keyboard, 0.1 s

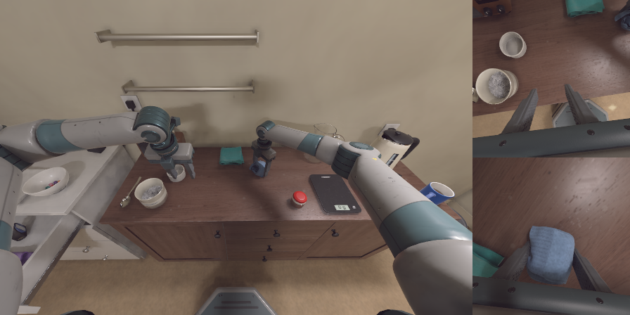R 133 656 582, 0 100 1, 57 0 -82, 78. L -198 463 380, 1 98 21, 100 -1 -1, 57. Base. Head 0 44. Camera 787, 0 70 72, 100 0 0

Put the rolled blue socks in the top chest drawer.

R> x3
